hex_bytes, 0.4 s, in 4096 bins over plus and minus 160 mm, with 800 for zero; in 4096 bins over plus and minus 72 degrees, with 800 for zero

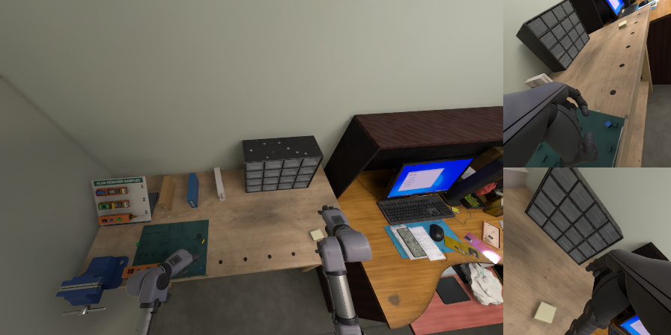R 309 696 240, 21 97 10, -7 -9 99, 96, tips 15 -12 123, 26 105 124, 5 106 125, -16 106 122, -40 102 103. L -268 854 112, 5 100 -1, -60 2 -80, 14, tips 16 -26 108, 23 -67 109, 5 -44 74, -11 -40 66, -27 -38 59. Base. Camera 1804, 0 79 62, 100 0 0

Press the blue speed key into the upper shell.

8008008008008008000008008008008008008008008008008008008008008008008C8758A2D8128017A8DA0800800800800800800800800800800800800800800800800800800
